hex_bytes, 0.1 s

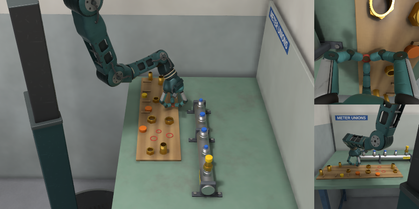R 71 1116 1493, 1 100 0, -88 0 47, 20, tips 0 -19 136, 15 9 136, -15 9 136. Base. Camera 1960, 0 60 80, 100 0 0

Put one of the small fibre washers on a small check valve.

8027AC728800800800F85800800800800800800800800800800800800
